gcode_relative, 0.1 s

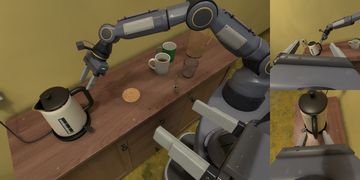R 644 205 1012, 26 62 -74, 92 -39 0, 55. L 220 321 1264, 97 -24 -7, -24 -89 -39, 110. Camera 211 463 1498, 37 -52 -77, -85 -53 -5

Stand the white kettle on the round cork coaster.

T1 G91 G1 X3.8 Y7.4 Z-9.2
